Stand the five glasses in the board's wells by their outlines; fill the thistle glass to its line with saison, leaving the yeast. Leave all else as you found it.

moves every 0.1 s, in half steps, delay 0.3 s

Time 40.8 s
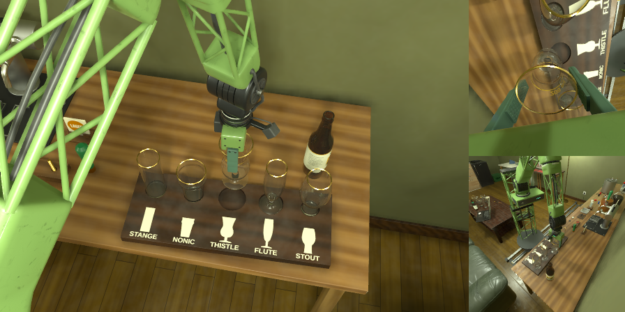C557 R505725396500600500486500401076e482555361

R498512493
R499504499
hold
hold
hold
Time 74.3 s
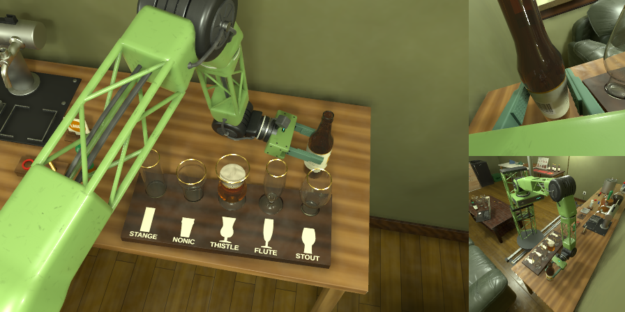C557 R563740412594520474473500404060e485619393

hold
hold
hold
R490498502
R475494506
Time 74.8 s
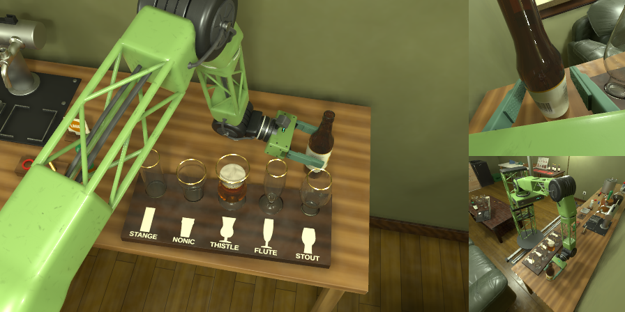C557 R563740412594521474473500404080e485619393

R454490514500500500504
R434486520
R424474521500500500511
R427458521
R444440515500502500512
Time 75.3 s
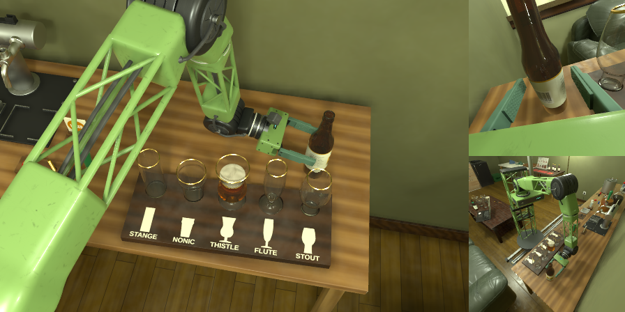C557 R556739414594521474473500404084e481617395

R463426509
R482426505
R489442503
R494468503
R499486501
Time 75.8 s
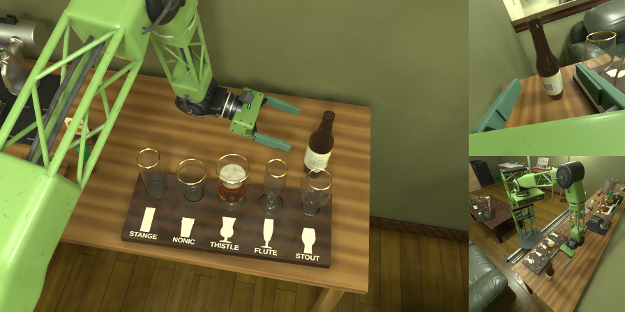C557 R541724418594521473473500404103e467605397

R500498500
hold
hold
hold
hold
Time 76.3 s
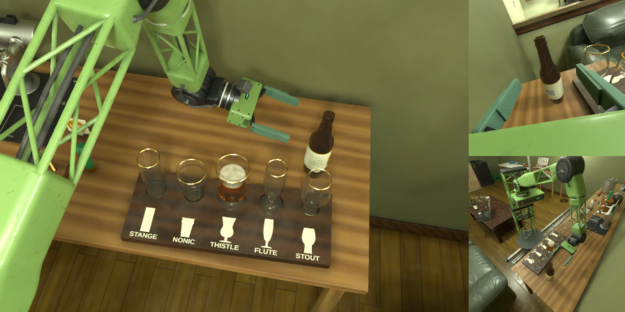C557 R540718419594521473473500404103e465597395

hold
hold
hold
hold
hold
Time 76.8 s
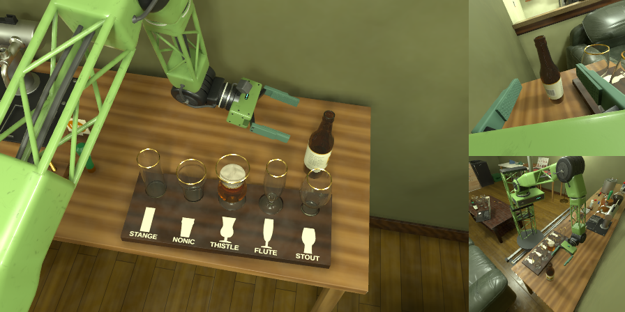C557 R540718419594521473473500404103e465597395

hold
hold
hold
hold
hold
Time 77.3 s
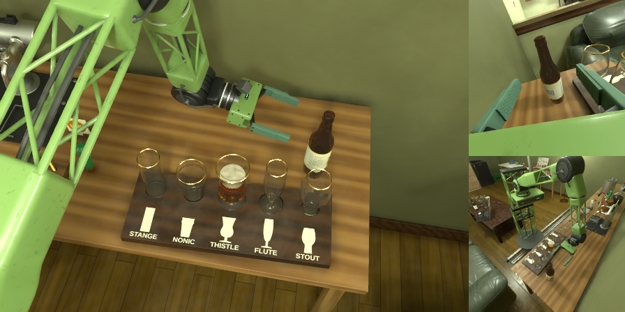C557 R540718419594521473473500404103e465597395

hold
hold
hold
hold
hold
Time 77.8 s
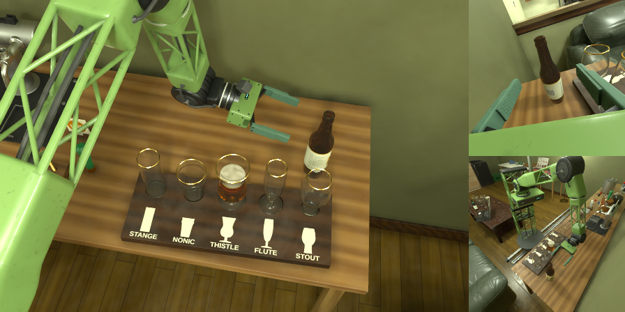C557 R540718419594521473473500404103e465597395

done
